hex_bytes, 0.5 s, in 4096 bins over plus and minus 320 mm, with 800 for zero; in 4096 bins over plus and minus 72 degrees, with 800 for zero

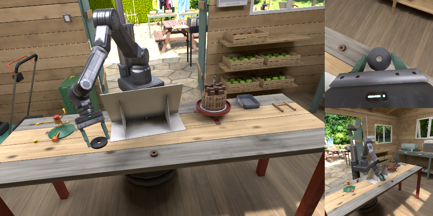R -310 518 659, 34 81 -48, -81 0 -58, 72. Base. Camera 663, -3 50 87, 100 7 0

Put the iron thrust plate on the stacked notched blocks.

9F851F7428A07FC72C70B800800800
